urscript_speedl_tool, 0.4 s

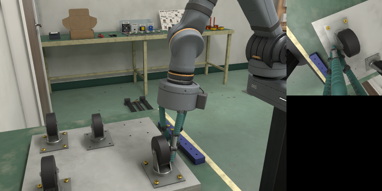R 62 388 573, -12 99 -9, -75 -15 -64, 14. Base. Camera 1215, -1 36 93, 100 2 0

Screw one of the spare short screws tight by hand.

speedl(in_tool([0.016, 0.003, 0.001, -0.01, -0.24, 1.52]), a=5)
rq_move(255)
set_base([0.000, 0.001, 0.001])
